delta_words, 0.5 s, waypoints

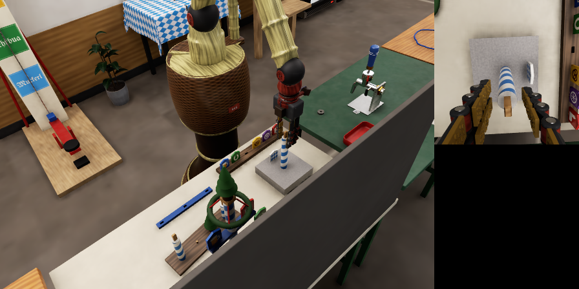R 162 812 849, -1 100 2, -62 -2 78, 42. Base. Camera 1012, -7 69 72, 99 10 0

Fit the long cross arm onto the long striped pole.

R left 13 up 30 near 9 tipaway 0 open 4 B500500500
